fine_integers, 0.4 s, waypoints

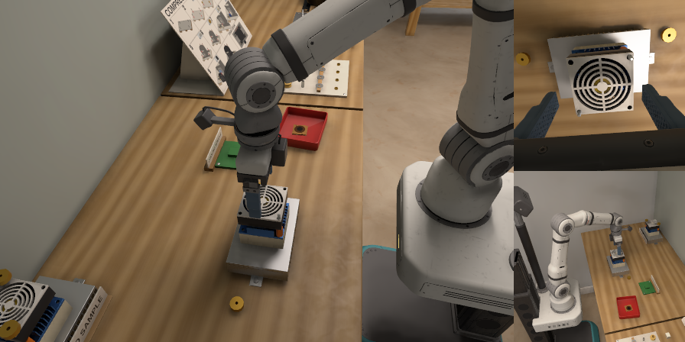R 458 228 164, 1 -1 -100, 6 -100 1, 95. Camera 324 642 650, 22 -67 -71, -96 -26 -6
45781,22756,16446,31304,904,111,9498

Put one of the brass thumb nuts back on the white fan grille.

46877,34251,16659,31287,894,55,4200
